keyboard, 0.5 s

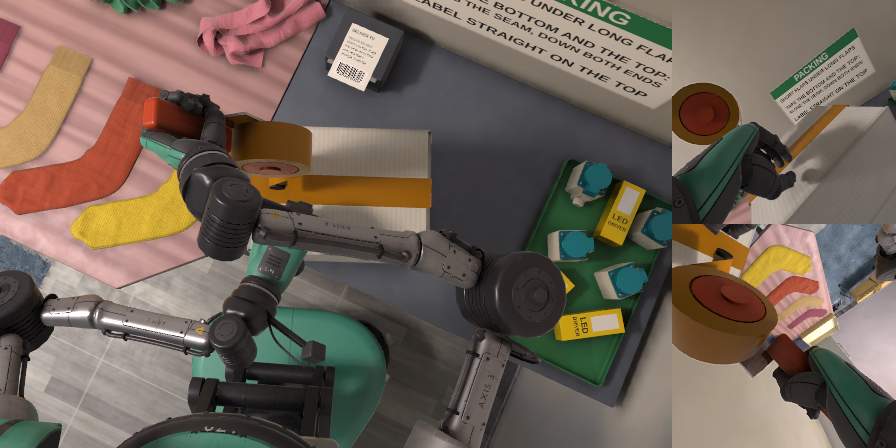R -170 706 253, -1 15 99, -68 72 -12, 0, tips 38 75 95, 19 34 92, 6 30 76, -8 25 74, -18 27 82. L -49 935 103, 21 89 42, -34 46 -82, 12, tips 15 -33 124, 21 -60 126, 4 -60 125, -13 -61 122, -27 -63 110. Base. Camera 1199, -1 99 12, 100 1 0

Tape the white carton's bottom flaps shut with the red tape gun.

R> d110 r13 w4 i1 e2 j10 L> x1
